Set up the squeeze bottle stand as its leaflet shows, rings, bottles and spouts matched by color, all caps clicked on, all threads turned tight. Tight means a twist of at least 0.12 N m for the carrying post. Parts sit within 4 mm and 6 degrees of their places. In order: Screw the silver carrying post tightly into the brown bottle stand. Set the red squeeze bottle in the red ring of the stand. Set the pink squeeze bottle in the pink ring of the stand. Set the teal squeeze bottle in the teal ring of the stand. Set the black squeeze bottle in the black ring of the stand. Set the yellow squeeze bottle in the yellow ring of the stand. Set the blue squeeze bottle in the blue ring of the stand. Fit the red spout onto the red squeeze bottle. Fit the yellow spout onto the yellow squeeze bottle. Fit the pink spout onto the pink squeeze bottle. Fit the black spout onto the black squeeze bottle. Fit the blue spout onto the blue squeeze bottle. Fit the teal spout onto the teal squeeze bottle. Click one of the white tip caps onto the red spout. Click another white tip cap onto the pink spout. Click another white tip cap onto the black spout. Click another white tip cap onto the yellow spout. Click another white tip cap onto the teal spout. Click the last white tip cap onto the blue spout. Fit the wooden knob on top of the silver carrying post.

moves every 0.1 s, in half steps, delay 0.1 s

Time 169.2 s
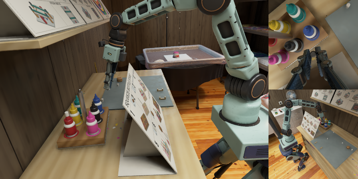C523 R462574441470595501533510594014e559492399

R464502402510518503500
R467504405510518503500
R467504410508518504500e490532430
R473504423508516504500
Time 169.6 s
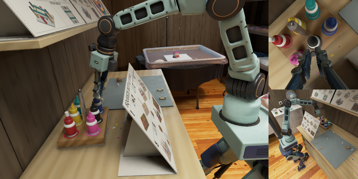C523 R454575420469594513547504588014e559496385

R480504440505512504500
R487504460502508503500
R492502476501504502500
R494500489
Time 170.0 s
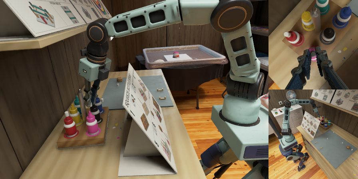C523 R449576406468593520555501583014e557502374

hold
hold
hold
R501512502502502499490
